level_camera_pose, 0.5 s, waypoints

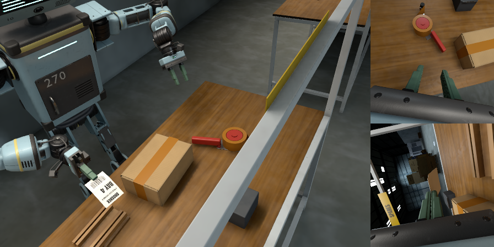R -397 778 661, 75 16 -65, -11 99 11, 0. L -88 716 1140, 31 84 -45, -82 0 -57, 39. Base. Camera 967, -6 65 76, 100 10 0
R401694415575516435489599511000 L478679535531584455418500443039 B500500500

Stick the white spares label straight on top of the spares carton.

R425695443582515444488599509000 L473681498538584462429500429036
